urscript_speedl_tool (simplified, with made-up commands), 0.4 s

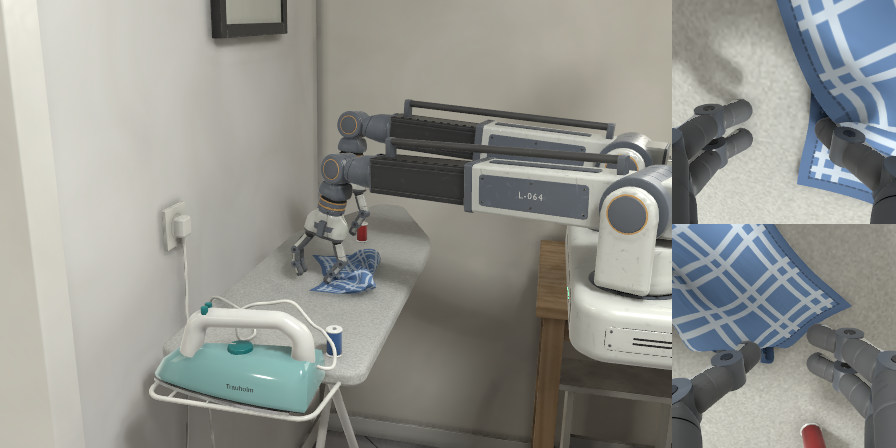R 18 490 1684, -10 99 -7, -85 -5 52, 32, tips 0 -25 146, 12 24 147, -12 24 146. L -47 546 1519, -23 97 8, 91 25 -33, 44, tips 0 31 146, 12 -30 147, -12 -30 147. Camera 1451, 0 28 96, 100 0 0

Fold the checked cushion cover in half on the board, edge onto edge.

right: speedl(in_tool([-0.041, -0.049, -0.024, 0.10, 0.25, -0.17]), a=5)
right: rq_move(165)
right: set_thumb([0.000, -0.013, 0.000])
right: set_index([0.000, 0.013, 0.000])
right: set_middle([0.000, 0.013, 0.000])
left: speedl(in_tool([0.000, 0.000, 0.000, 0.00, 0.00, 0.00]), a=5)
left: rq_move(162)
left: set_thumb([0.000, 0.000, 0.000])
left: set_index([0.000, 0.000, 0.000])
left: set_middle([0.000, 0.000, 0.000])
